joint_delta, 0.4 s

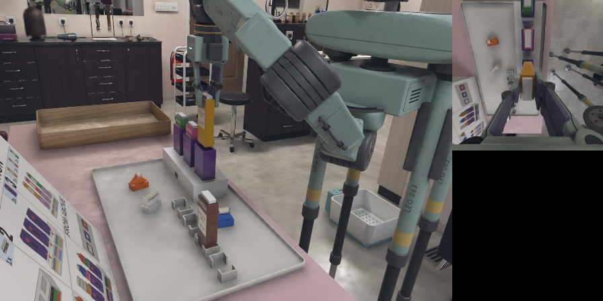R joints -15 120 56 108 49 108 -3, 443 -275 1117, 0 0 -100, -96 27 0, 24. Torso joints 618. Base. Camera 978 371 1343, -63 -67 -40, -74 67 5

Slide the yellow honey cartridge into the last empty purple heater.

R497494504510505494500491 B500500500
